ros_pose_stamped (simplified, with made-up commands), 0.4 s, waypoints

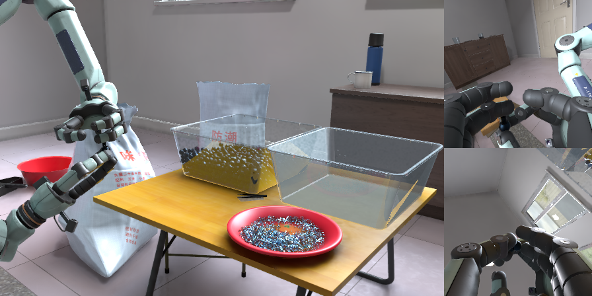R 534 283 172, 68 44 59, -28 90 -34, 1, tips 0 -13 176, 15 6 177, -15 15 178. L 515 260 228, 43 -89 -15, -90 -40 -16, 13, tips 0 19 159, 15 -17 160, -15 -17 160. Camera 1025 -542 442, -25 93 -25, 96 26 1
right_pose: {position: {x: 0.5339, y: 0.2827, z: 0.1724}, orientation: {x: -0.219, y: 0.397, z: 0.059, w: 0.889}}
right_gripper: {position: 0.0013}
right_thumb: {thumb_x: 0.0000, thumb_y: -0.0134, thumb_z: 0.1762}
right_index: {index_x: 0.0152, index_y: 0.0056, index_z: 0.1769}
right_middle: {middle_x: -0.0152, middle_y: 0.0152, middle_z: 0.1782}
left_pose: {position: {x: 0.5154, y: 0.2600, z: 0.2284}, orientation: {x: 0.605, y: -0.456, z: 0.580, w: 0.301}}
left_gripper: {position: 0.0126}
left_thumb: {thumb_x: 0.0000, thumb_y: 0.0185, thumb_z: 0.1585}
left_index: {index_x: 0.0152, index_y: -0.0166, index_z: 0.1602}
left_middle: {middle_x: -0.0152, middle_y: -0.0166, middle_z: 0.1601}

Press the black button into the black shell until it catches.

right_pose: {position: {x: 0.5339, y: 0.2824, z: 0.1724}, orientation: {x: -0.219, y: 0.397, z: 0.059, w: 0.889}}
right_gripper: {position: 0.0000}
right_thumb: {thumb_x: 0.0000, thumb_y: -0.0101, thumb_z: 0.1751}
right_index: {index_x: 0.0152, index_y: 0.0063, index_z: 0.1769}
right_middle: {middle_x: -0.0152, middle_y: 0.0089, middle_z: 0.1758}
left_pose: {position: {x: 0.5151, y: 0.2612, z: 0.2238}, orientation: {x: 0.605, y: -0.456, z: 0.580, w: 0.300}}
left_gripper: {position: 0.0127}
left_thumb: {thumb_x: 0.0000, thumb_y: 0.0188, thumb_z: 0.1585}
left_index: {index_x: 0.0152, index_y: -0.0159, index_z: 0.1601}
left_middle: {middle_x: -0.0152, middle_y: -0.0167, middle_z: 0.1600}
